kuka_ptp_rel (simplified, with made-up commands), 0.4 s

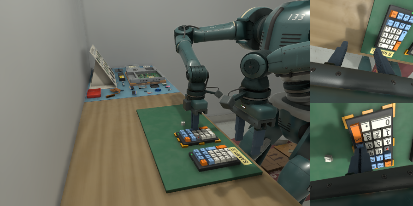R joints 87 20 -111 101 -98 69 -96, 398 -38 49, 0 1 -100, 1 100 1, 3. L joints 107 58 -119 123 -91 73 63, 371 235 135, 0 0 -100, -1 -100 0, 60. Torso joints 394. Base. Camera 709 652 447, -20 -91 -37, -97 23 -3

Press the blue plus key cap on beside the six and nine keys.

R: PTP_REL {A1 2.14, A2 4.41, A3 0.58, A4 3.55, A5 0.61, A6 1.24, A7 2.96}
R: GRIP(25.2)
L: PTP_REL {A1 0.04, A2 0.05, A3 0.00, A4 0.15, A5 -0.06, A6 0.02, A7 0.11}
